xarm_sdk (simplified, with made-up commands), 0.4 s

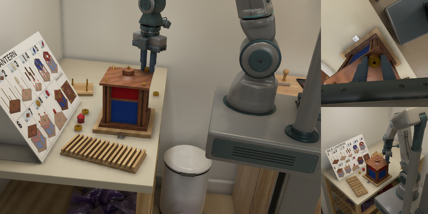R 414 -99 190, 0 0 -100, -93 38 0, 25. Base. Camera 171 1045 619, 14 -89 -44, -98 -20 8
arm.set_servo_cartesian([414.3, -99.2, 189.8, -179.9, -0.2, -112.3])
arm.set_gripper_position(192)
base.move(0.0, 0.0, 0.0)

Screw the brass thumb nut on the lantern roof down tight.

arm.set_servo_cartesian([414.3, -99.1, 189.8, -179.9, -0.2, -164.7])
arm.set_gripper_position(308)
